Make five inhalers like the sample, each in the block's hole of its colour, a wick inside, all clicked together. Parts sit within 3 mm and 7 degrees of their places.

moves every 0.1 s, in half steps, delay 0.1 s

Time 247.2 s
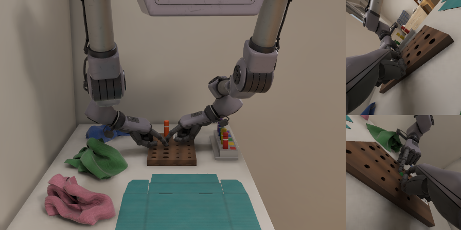C515 R508631640471595511404471497000t532578594i526610621m505540564r489538559l473536554e554556568 L477631632527591531406532487000t533422594i526390622m505460564r489462558l473464555e457557547

hold
Li500501500
R500502497
R500500497
L501500502
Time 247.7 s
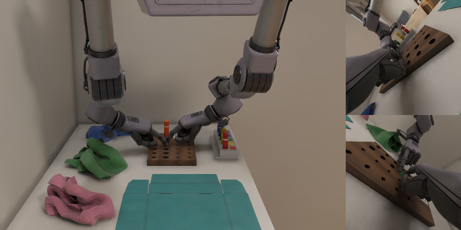C515 R508631640471595511404471498000t532578594i526610622m505540564r489538559l473536554e554556568 L477631632527591531406532487000t533422594i526390621m505460564r489462558l473464555e457557547

L501498502
R499498498
R499496498 L500496500
R500494500 L500494500
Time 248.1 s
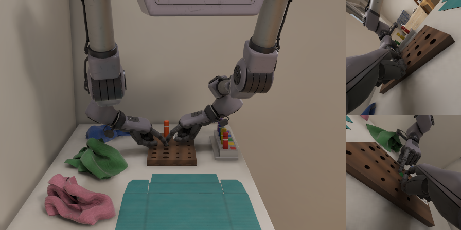C515 R508630640471595511404471498000t532578594i526609622m505540564r489538559l473536554e554556567 L478630632526591531406532487000t533422594i526391621m505460564r489462558l473464555e457557548

R502492499i500500499 L500490500
R502488499i500501499 L500490500
R500486500 L499488498i500499500
R500486503 L500486500
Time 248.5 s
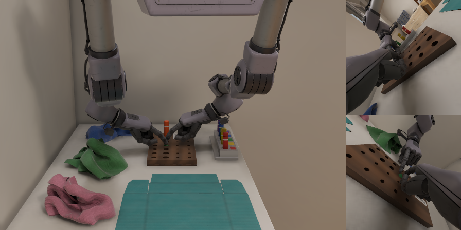C515 R508628640471595511404471497000t532578594i526609621m505540564r489538559l473536554e554556566 L477629632526591531406532486000t533422594i526391622m505460564r489462558l473464555e457557546

R501486502 L502486499
R504488495 L505488496
R511492487 L512494489
R517498483 L517498483
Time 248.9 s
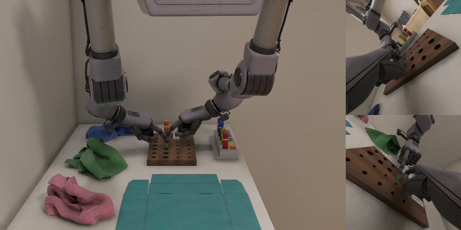C515 R508626639471595511404471497000t532578594i526610621m505540564r489538559l473536554e554557564 L478626631526591531406532486000t533422594i526390621m505460564r489462558l473464555e458558545

R523502481 L522502479
R521504482 L523502481
R515502487 L516502488
hold
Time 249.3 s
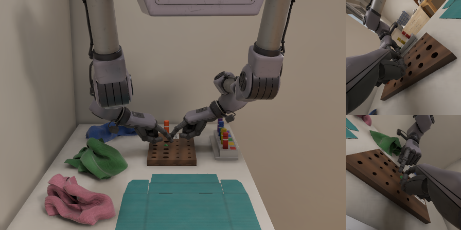C515 R512626636471595512404471497000t532578594i526610621m505540564r489538559l473536554e557559560 L482626627526591531406532486000t533422594i526390621m505460564r489462558l473464555e462559540

R500500500
hold
hold
R485502511 L492502506
